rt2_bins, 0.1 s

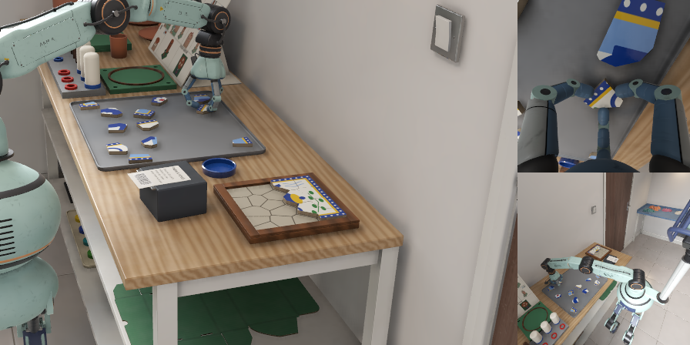R 240 -619 10, -7 9 -99, -36 -93 -6, 35, tips 0 -24 133, 22 13 133, -23 13 133. Base. Camera -1803 6 813, 85 -33 -42, -34 -94 4

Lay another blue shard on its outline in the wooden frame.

0 128 128 128 128 128 128 219 128 129 127 126 127 126 130 127 127 128 128 128
